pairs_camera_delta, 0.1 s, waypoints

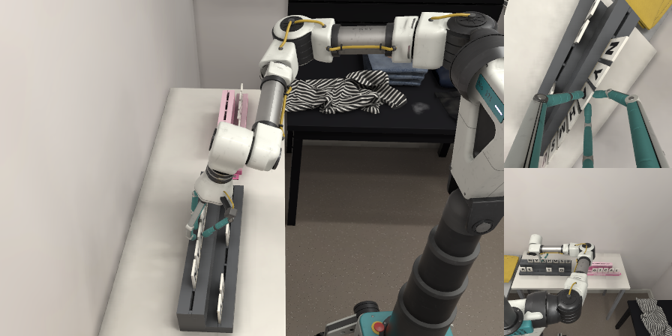R -128 152 1165, -29 69 67, -96 -24 -17, 21, tips 0 -17 200, 14 9 200, -15 9 200. Base. Camera 1031, 0 -72 -69

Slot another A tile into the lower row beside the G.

position x=+0 y=-1 z=+1 rotation rx=+0.0 ry=+0.5 rz=-0.5 grip=-11 thumb thumb_x=+0 thumb_y=+5 thumb_z=+0 index index_x=-5 index_y=-3 index_z=+0 middle middle_x=+5 middle_y=-3 middle_z=+0 | base forward=+0 left=+0 turn_left=+0.0
